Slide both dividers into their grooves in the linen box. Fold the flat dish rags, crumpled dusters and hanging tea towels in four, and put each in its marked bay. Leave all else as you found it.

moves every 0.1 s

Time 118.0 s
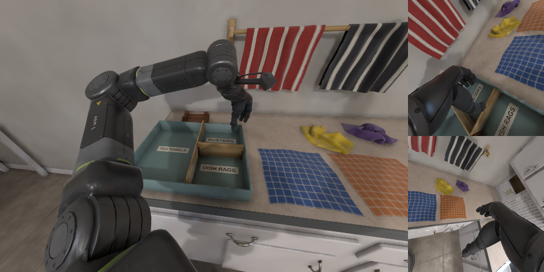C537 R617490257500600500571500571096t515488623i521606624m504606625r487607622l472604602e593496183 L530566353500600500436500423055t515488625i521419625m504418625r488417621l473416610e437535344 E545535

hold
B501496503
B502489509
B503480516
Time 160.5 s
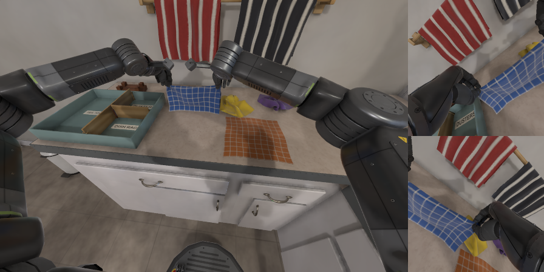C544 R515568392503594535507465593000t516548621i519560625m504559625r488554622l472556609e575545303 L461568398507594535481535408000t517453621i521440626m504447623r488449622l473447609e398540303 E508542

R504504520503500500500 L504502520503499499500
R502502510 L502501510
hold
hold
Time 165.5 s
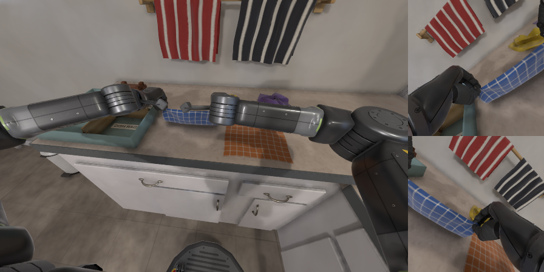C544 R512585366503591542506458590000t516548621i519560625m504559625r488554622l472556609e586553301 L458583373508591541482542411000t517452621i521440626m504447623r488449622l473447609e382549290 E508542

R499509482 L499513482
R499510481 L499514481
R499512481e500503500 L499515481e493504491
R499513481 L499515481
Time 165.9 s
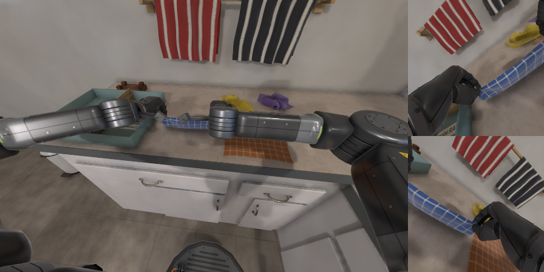C544 R511589359503591542506458590000t516548621i519560625m504559625r488554622l472556609e587555301 L457589366508591541482542411000t517452621i521440626m504447623r488449622l473447609e380552286 E508542

R499513482 L499515482500499500500
R499515482 L499516481
R498516482 L499516482
R498517482 L499516482
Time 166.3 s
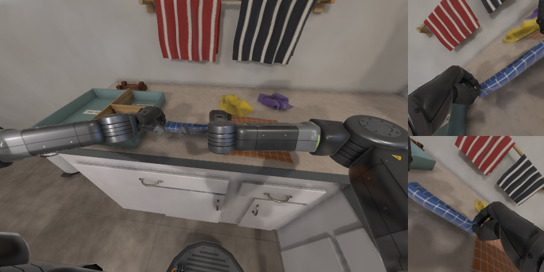C544 R511595353503591542506458590000t516548621i519560625m504559625r488554622l472556609e587558301 L456596360508591541483542411000t517452621i521440626m504447623r488449622l473447609e377554284 E508542

R498517481 L499515482
R499515482 L498515481
R499514482e495505501 L498514481
R499512483e496505501 L499512483
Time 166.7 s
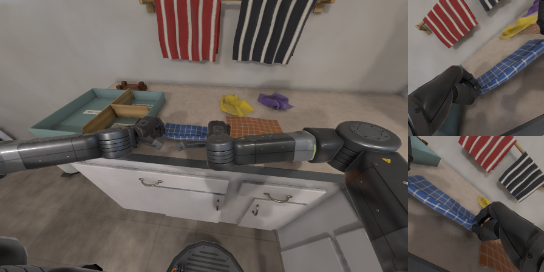C544 R510602346503591542507458590000t516548621i519560625m504559625r488554622l472556609e586562301 L455602353508591542483542411000t517452621i521440626m504447623r488449622l473447609e375557280 E508542

R499509485 L499509486
R499507488 L500506489
R500503493 L501503493
hold
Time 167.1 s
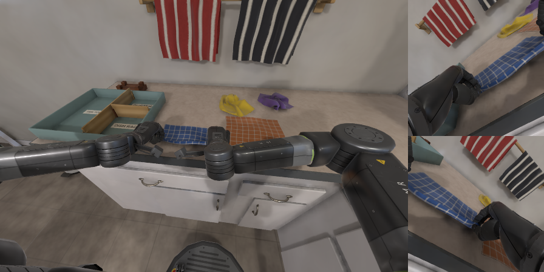C544 R509604343503591542506458590000t516548621i519560625m504559625r488554622l472556609e586564301 L455604349508591541483542411000t517452621i521440626m504447623r488449622l473447609e374558278 E508542

hold
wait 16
Rt505528482i501477490l500501500 Lt504471482i499527488m501506497r500499500l499499500
Rt502512493i502488495m500498498r499506501l499507501 Lt501487493i500515494m501498500r499492501l499493501
Rt499487502i501504499m500508500r500509500l499511501 Lt499512501i500497498m500487501r499483501l498484501
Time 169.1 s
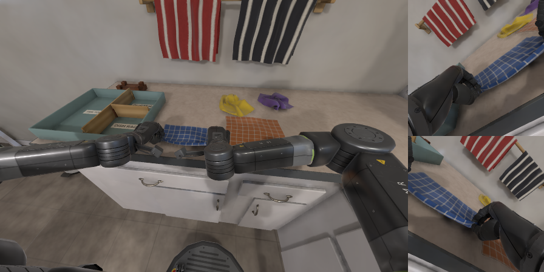C544 R509604343503591542506458590000t518549621i523560625m504557624r488555622l472557609e586564301 L455604349508591541483542411000t517453621i521440626m504447623r488447622l472445610e374558278 E508542

Rt497473504i498512500m500515502r500513500l499514500 Lt498525503i500489499m500482502r500480500l500482500
Rt498470504i499513500m500515502l499512500 Lt497529503i499487499m500482502r501486499l501490499
Rt499480502i500510501m500508501r500510500l501509499 Lt499520502m500490501l501493499
Rt500492500i500503500m500502500 Lt500508501i500496500m500497500l500496499
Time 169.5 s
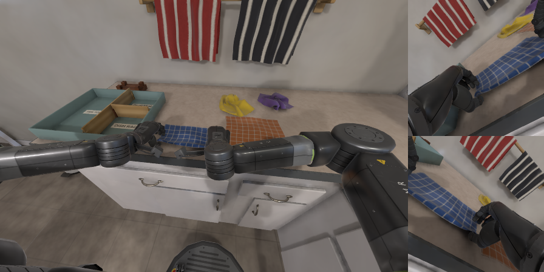C544 R509604343503591542507458590033t515525624i521572625m504572626r488568622l471573610e586564301 L455604350508591542483542411032t515475623i521428625m504428625r488428622l473429609e374558279 E508542

Rt500495501 Lt500505501r500499500l500496500
R501499498t500494501i500501500m500501500r500502500l501501500 L500499498t500506501r500498500l500497500
R500496497499500500500t500493501i500501500m500501500l500501500 L500496496499500500500t500507501
R500492495497500500500t500491501i500503500m500503500r500503500l500503500 L500492495498501500500t500510501i500497500m500497500r500497500l500497500
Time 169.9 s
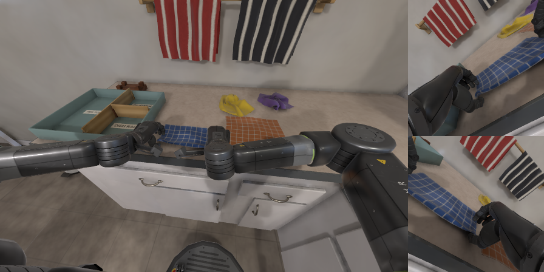C544 R509603342503591542507458591037t515522624i521573625m504573625r487573622l473575609e586564301 L455603349508591541483542411036t515478624i521427625m504427625r488427621l472425609e374558278 E508542

R500487493496500500500t500492501 L500486493496501501500t500509501
R500483493495500500500t500496500i500504500m500504500r500505500l500504500 L500482493495500501500t500504500i500495500m500495500r500496500l500496500
R501481495494500500500t500499500l500503500 L501481494494500501500t500500499i500497500m500497500l500497500
R503479497494500500500t500499500i500504501m500504500r500505500l500504500 L501481497494502501500t500501500i500496500m500496500r500495500l500495500
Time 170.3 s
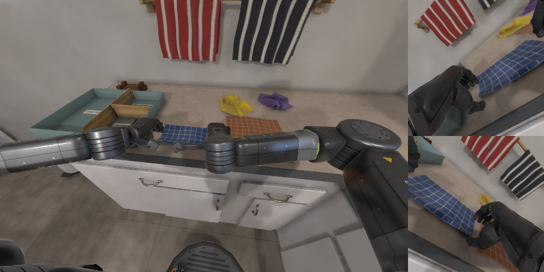C544 R509599340503593537506463593047t515514625i521576625m504576625r487577622l472579609e586561301 L455599347507593536482537409047t515486625i521424625m504423625r488423621l472421609e374556277 E508542

R508480500494500500500t500499500i500503500m500503500l500503500e505485498 L501481500494505502500t500501500e500489498
R513480501494500501500t500498500i500504500m500504500r500504500l500504500 L502481502495508502500t500503500i500496500m500496500r500496500l500496500e499490498
R519479502495500501500t500497500m500504500r500503500l500504500 L502480504495511502500i500497500m500497500r500497500l500497500e499491496
R524479503495500501500i500503500r500503500 L503481504495515502500t500503500i500496500m500496500r500497500l500497500
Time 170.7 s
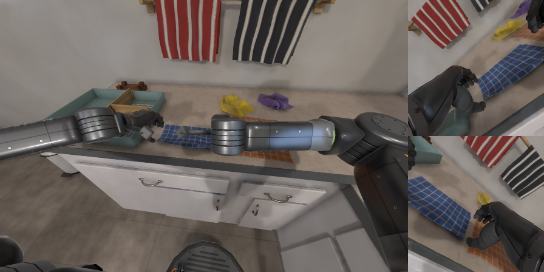C544 R513591340502596528507472596054t515513625i521581625m504581626r487582622l472584609e590556299 L455592347508596527472528408054t515488624i521419625m504419625r488418621l472416609e374552276 E508542

R528480503495500500500t500496500i500504500m500504500r500503500l501502500 L503482505495517502500t500504500i500496500m500496500r500496500l500497500
R532483503495501500500t500496500r500503500l500503500 L503484505495519502500l500497500
R533483504495500500500t500495500i500504500m500504500r500504500l501502500 L503485506496520502500t500504500i500496500m500496500r500496500l501499500
R533485504495500501500i500503500m500503500r500504500l500504500 L504487506497520502500t500503500r500497500l500497500
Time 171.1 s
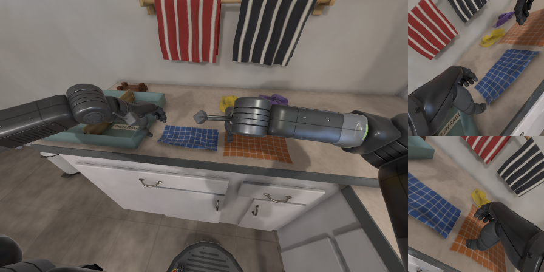C544 R524585342502598522507478597062t515508625i521585625m504585626r487586622l472588609e600553294 L456586350511598518450521416062t515491624i521415625m504415625r488414621l473412609e374551276 E508542

R533487504496500501500t500496500i500504500m500504500r500504500l501502500 L505490506497519502500t500504500i500496500m500496500r500496500
R532489503497500500500t500496500i500504500m500504500r500504500l500502500 L505493505497518502500l499496499
R531492503497500500500l500502499 L505497505498516502500t500504500i500497500m500497500r500497500l500497499
R529492503497500500500t500497500i500503500m500503500r500503500l499503499 L506498504499516502500i500497500m500497500r500497500l500497499
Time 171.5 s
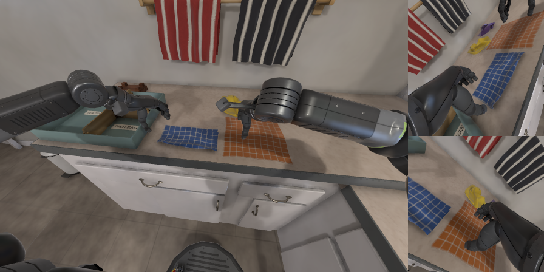C544 R536581343502599517507483598071t515504625i521590625m504590626r487590622l473590609e609552288 L457584352512599512431517430069t515495624i521411625m504411625r488410622l472408608e375550280 E508542

R530494503497500500500 L507499504499516502500t500503500e508495511
R531494503497500500500t500498500i500502500m500502500r500502500l499504498e517499484 L508499504498516502500t500503500i500498500m500498500r500498500l500498499
R532494504497500501500e517499483 L509499505499515502500t500502500
R532492504497500501500t500498500i500502500m500502500r500502500l500503499e515496483 L511498505499515502500t500502500i500498500m500498500r500498500
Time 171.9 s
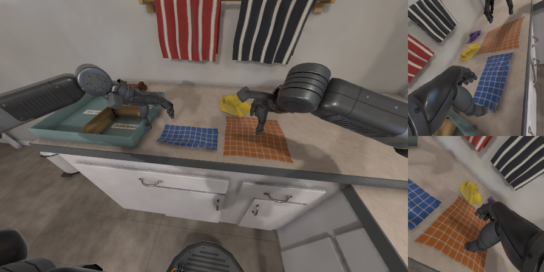C544 R548578345501599512507488599076t515501625i521592625m504592626r487593622l472592608e616551281 L460583354511599508417514446075t515499624i521408625m504408625r488408622l473407608e379547285 E508542

R533494504497500500500 L512499505499516502500
R533495504498500500500t500498500i500502500m500502500r500502500 L513498505499516503500t500502500i500498500m500497500r500498500l499496498
R534496504498501500500l500502499 L513499505499516503500m500498500r500498500
R534496504498501500500t500498500i500502500m500502500r500502500l500502499 L514499505499516502500t500502500i500498500m500498500r500498500l499495498
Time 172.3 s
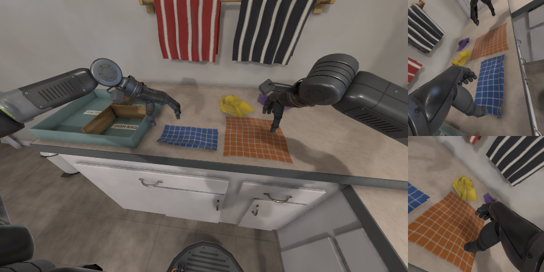C544 R558577347501600509507491599079t515500625i521594626m504594626r487594622l472595607e621552275 L464583356509599504408510462079t515500624i521406625m504406625r488406622l473408608e384547292 E508542

R534496504498500500500 L515499505499516502500i500498500
R534497504498500500500t500498500i500502500m500502500r500502500l500503499 L515499504500515502500t500502500i500498500m500498500r500498500l499495498
R533497504 L515498504500514502500
R530498503499500500500m500502500l500503499 L513499504500513502500i500499500r500498500
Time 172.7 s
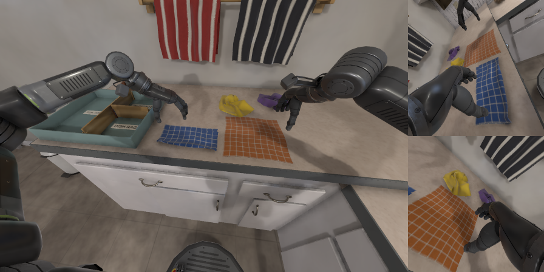C544 R573576349501600506508494600084t515497625i522596626m504596626r487597622l472597606e625553269 L470583358507600501402507484084t515503624i521404625m504404625r488403622l472403606e391547300 E508542

R524498502r500501500 L511499503500511501500i500499500
R517499501 L508499502500508501500
R508499500500500500500
hold
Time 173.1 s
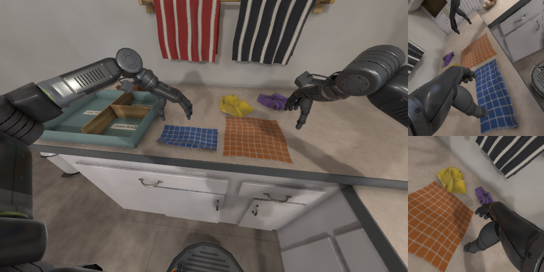C544 R580576350501600505507495600085t514497625i522596626m504597626r487597622l473597606e627554265 L473583359505600500400505495085t515503624i521403625m504403625r488402622l472402606e396547304 E508542

hold
R499498499
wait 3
R499499499 L499499499
hold
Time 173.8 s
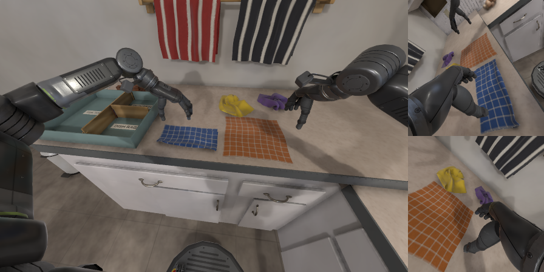C544 R580576350501600505507495600085t515497625i522596626m504597626r487597622l473597606e627554266 L473583359505600500400505495085t515503624i521403625m504403625r488402622l472402606e396547304 E508542

hold
hold
L504503498500503500500
L508508496500506500500
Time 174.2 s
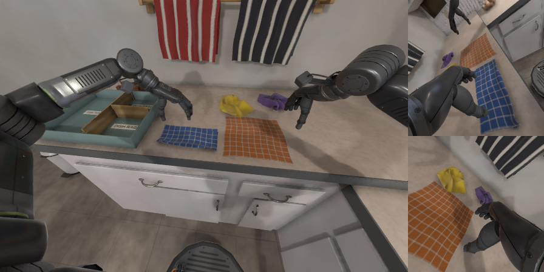C544 R580576350501600505507495600085t515497625i522596626m504597626r487597622l473597606e627554266 L474584359505600500400505497085t515503624i521403625m504403625r488402622l472402606e396547304 E508542

L514515494500509501500
L517519494500510501500
L516523494500509501500e512506509
L513525495501507500500
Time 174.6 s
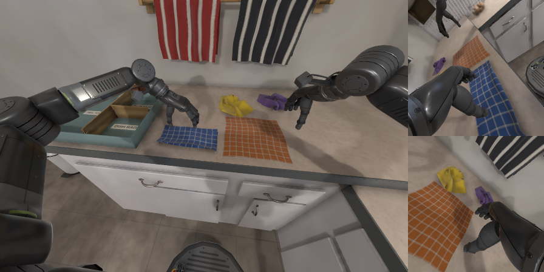C544 R580576350501600505507495600085t515497625i522596626m504597626r487597622l473597606e627554266 L479593357504600499401504509085t515503624i521403625m504403625r488402622l472402606e400551307 E508542

R499498499 L508526495501504500500
R499499499 L505527496
L503522498
L501516499
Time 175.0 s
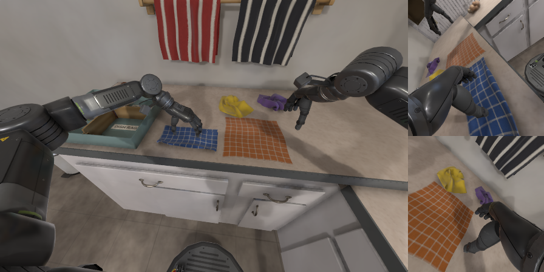C544 R580576350501600505507495600085t515497625i522596626m504597626r487597622l473597606e627554266 L482603356504600500401504512085t515503624i521403625m504403625r488402622l472402606e401555308 E508542

L500508499
hold
hold
hold
L500499499
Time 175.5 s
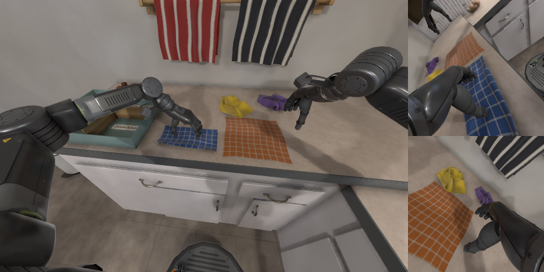C544 R580576350501600505507495600085t515497625i522596626m504597626r487597622l473597606e627554266 L482604356504600500401504512085t515503624i521403625m504403625r488402622l472402606e401556308 E508542

L500501499
L500503499
L500504499
L500503499
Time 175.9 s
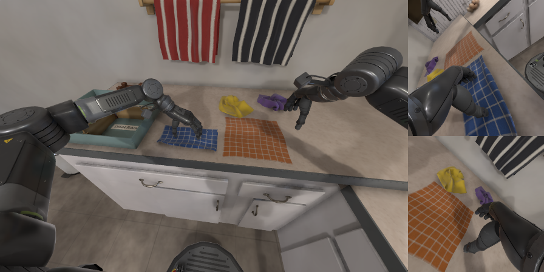C544 R580576350501600505507495600085t515497625i522596626m504597626r487597622l473597606e627554266 L482606356504600500401504512085t515503624i521403625m504403625r488402622l472402606e401557308 E508542

L500503499
L499503499
L499503499
L499503499
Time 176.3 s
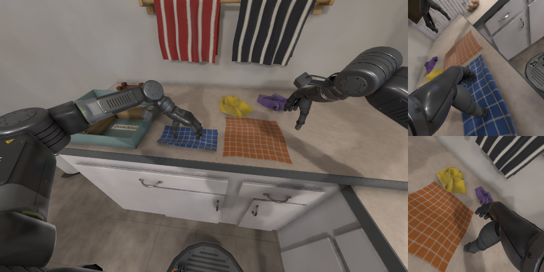C544 R580576350501600505507495600085t515497625i522596626m504597626r487597622l473597606e627554266 L482607357504600500401504512085t515503624i521403625m504403625r488402622l472402606e401557309 E508542

L500504499
hold
L499504499t501500500
Lt501497501i500501500m500501500r500505500l500504502
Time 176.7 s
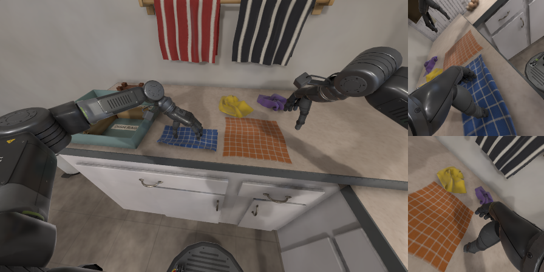C544 R580576350501600505507495600085t515497625i522596626m504597626r487597622l473597606e627554266 L482607357504600500401504512086t515504624i521403625m504403625r488402622l472402606e402558309 E508542

Lt501489501i500505501m500503500r500507500l500505502
Lt500496501i500501500m500501500r500504500l500503501
Lt500488501i500505501m500503500r500503500l500502501
L499503499t501480501i500508501m500504500l500501501
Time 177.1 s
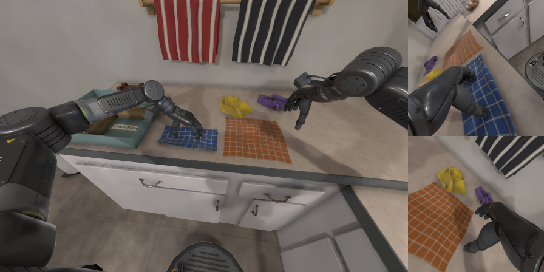C544 R580576350501600505507495600085t515497625i522596626m504597626r487597622l473597606e627554266 L482607357503600501401503512080t514501625i521407626m504406625r488408622l472406608e402557309 E508542

Lt501480501m500505500r500502500
Lt502471499i499512500m500507500r500502500l500502501
Lt502476497i499511499m500507500r500504500l500503501
L500504498t501508499i500493499m500501500r500501500l500501500
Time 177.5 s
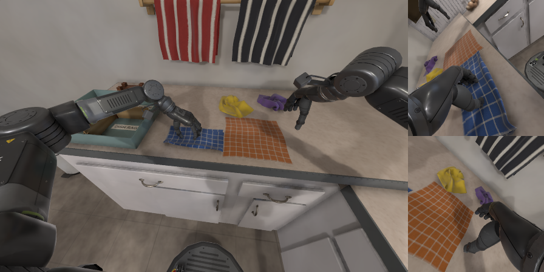C544 R580576350501600505507495600085t515497625i522596626m504597626r487597622l473597606e627554266 L482607357503600501401503512041t515474624i520421626m504414625r488412622l472410609e402557309 E508542

Lt500515500i501496499m500503500r500504500l500504501
Lt500526500i501491499m500497500r500499500l500499500
Lt500521499
L498503499t501518499i500497500
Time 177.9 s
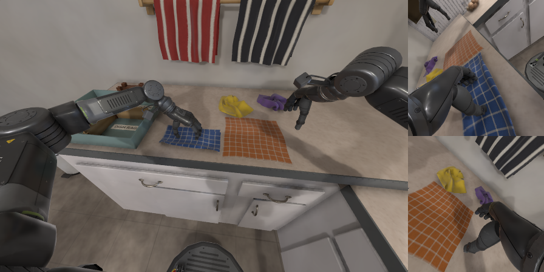C544 R580576350501600505507495600085t515497625i522596626m504597626r487597622l473597606e627554266 L482607357504600500401504512068t514495624i521412625m504412625r488412622l472409609e401558309 E508542

Lt501511499
Lt501497501i500502500m500501500r500504500l500504501
Lt501478501i500510500m500505500r500506500l500506501
L498503499t502459497i499518499m500510499l500505500
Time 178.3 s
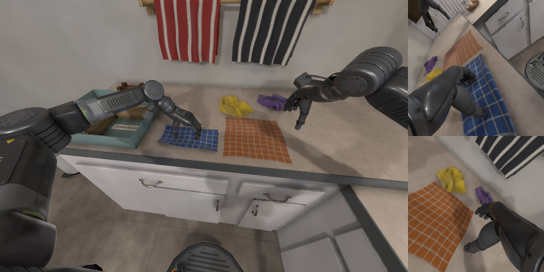C544 R580576350501600505507495600085t515497625i522596626m504597626r487597622l473597606e627554266 L482607357504600500401504512066t514496624i521417625m504414625r488416622l472414610e402558309 E508542

Lt504448490i499523497m500512498
Lt504458488i499521496m500514498r500506500l500505500
L500499499500500500500t499523502i501488501m500496501r500499500l500498500
Li501479502m500491502
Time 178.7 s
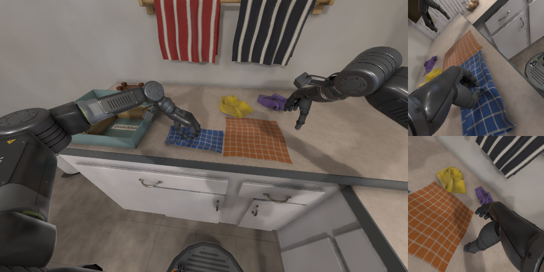C544 R580576350501600505507495600085t515497625i522596626m504597626r487597622l473597606e627554266 L482608357504600500401504512010t517456617i520435623m504426624r488420622l472417609e402558309 E508542

Li501474502m500487502
Lm500495500
Lt500508500i500499500m500499500
Li500505500m500502500
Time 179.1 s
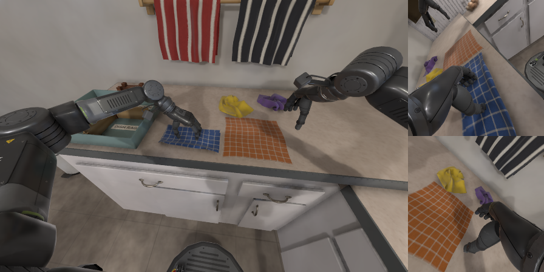C544 R580576350501600505507495600085t515497625i522596626m504597626r487597622l473597606e627554266 L482607357503600500401503512063t514491624i521411625m504415625r488416622l473413609e402557309 E508542

Li500506500
Lt501503501
L499499499t501502501
L499497499499500500500t501501501i500501500
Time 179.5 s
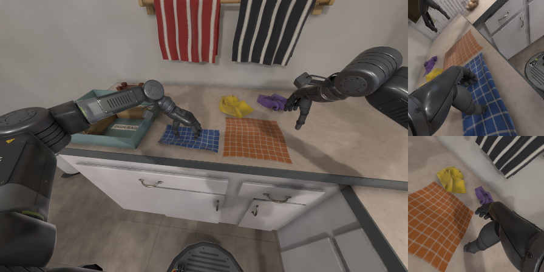C544 R580576350501600505507495600085t515497625i522596626m504597626r487597622l473597606e627554266 L482607357503600500401503512063t515494625i521416625m504416625r488416622l473413609e402557309 E508542

L500495499t501507500i500494500m500493500r500493500l500495499
L501495499500500500500t501513499i500488500m500488500r500488500l500491497
L502496499t500512499i500486500m500486500r500486500l500490496
L503498498500500501500t500506500i500491500l500492497
